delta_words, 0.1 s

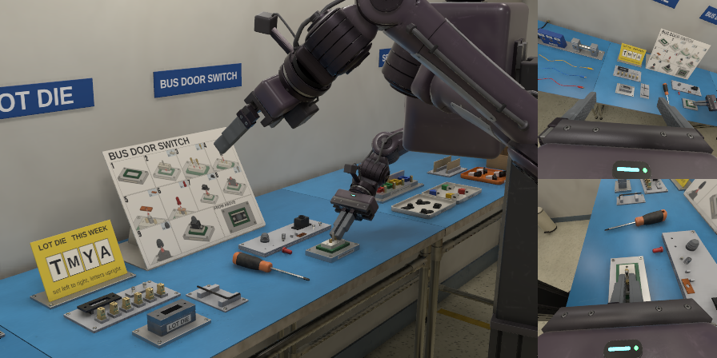R 171 564 1553, -52 61 -60, -76 -1 65, 6. L -28 182 941, -55 64 53, 59 -16 79, 110. Base. Camera 1510, 0 26 97, 100 0 0

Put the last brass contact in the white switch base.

R right 0 open 15 L right 0 tipaway 0 B500500500
